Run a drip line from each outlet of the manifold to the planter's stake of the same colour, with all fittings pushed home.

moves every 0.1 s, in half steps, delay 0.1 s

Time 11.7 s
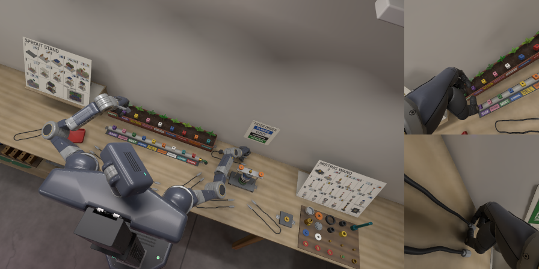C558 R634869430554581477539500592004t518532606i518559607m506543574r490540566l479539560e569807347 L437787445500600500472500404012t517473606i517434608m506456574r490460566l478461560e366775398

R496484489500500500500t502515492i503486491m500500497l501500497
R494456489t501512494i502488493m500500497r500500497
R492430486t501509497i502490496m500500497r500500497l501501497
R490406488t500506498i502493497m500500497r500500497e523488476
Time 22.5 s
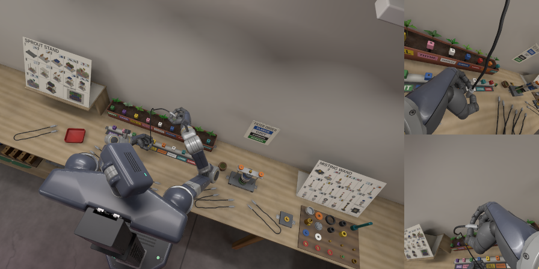C558 R503745420421539548552500586002t519534607i519558608m506545563r489543556l478542551e559797367 L478829417584540463472474408004t518469607i518442608m506456574r490460566l478461560e411838343

Lt500498499i500503498
Lt501492495i502508494m500500497r500500498l501500498
Lt502486492i503514490r500500497
Lt502485492i503514491m500500497r500500497l501500497
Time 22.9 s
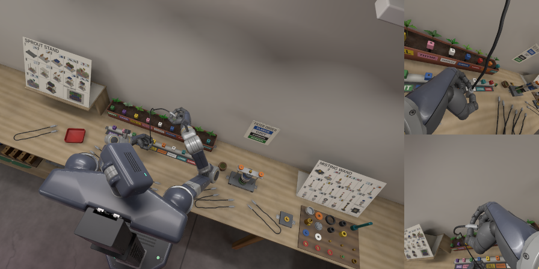C558 R503745420421539548552500586002t519534607i519558608m506545563r489543556l478542551e559797367 L478829417584540463472474408001t518466605i519444607m506456572r490460565l479461559e411838343

Lt501488494i502512492m500500498r500500498
Lt501495498i501506497m500500499r500500499l500500499
Lt500501500i500499500m500500501r500500502l500500502
Lt500503500i499498500m500500502r500500502l500500502
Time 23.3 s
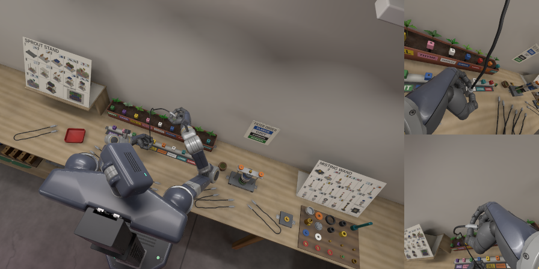C558 R503745420421539548552500586002t519534607i519558608m506545563r489543556l478542551e559797367 L478829417584540463472474408000t518465605i520444607m506456570r490460563l479461556e411838343

Lt500504501i499498499
Lt500505501i500497499
Lt499509500i499489500m500500501
Lt499507500m500500501r500500501l500500501
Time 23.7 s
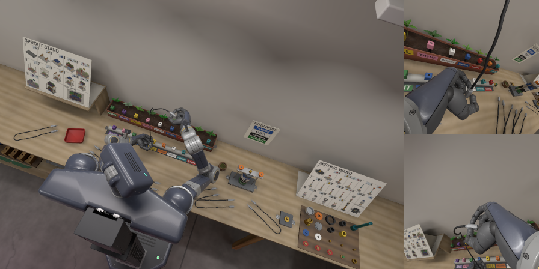C558 R503745420421539548552500586002t519534607i519558608m506545563r489543556l478542551e559797367 L478829417584540463472474408008t518471606i519440606m506456572r490460565l479461558e411838343

Li498493501m500500502
Li499497501
hold
hold
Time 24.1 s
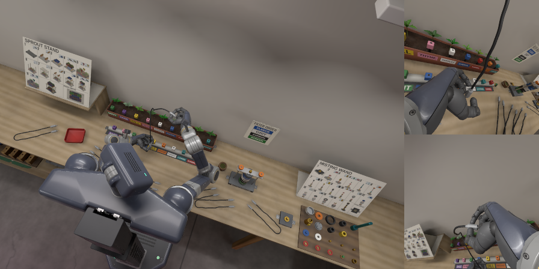C558 R503745420421539548552500586002t519534607i519558608m506545563r489543556l478542551e559797367 L478829417584540463472474408018t517477606i517430608m506456574r490460566l479461559e411838343

L498500498
L496500499
L492500499
L492500499
L496500499500502500500
